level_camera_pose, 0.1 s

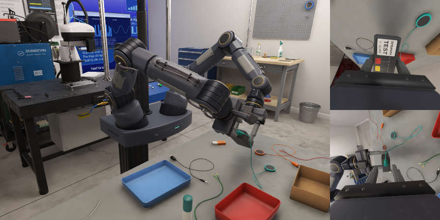R 241 305 693, 51 64 57, -42 77 -48, 40. L 295 381 773, -41 79 -47, 75 0 -66, 60. Base. Camera 503, 0 33 94, 100 0 0
R560576423551564557458577452040 L574595443459579453575500434060 B500500500

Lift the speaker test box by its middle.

R561577424551564557457576452040 L574594444458577452575500434050
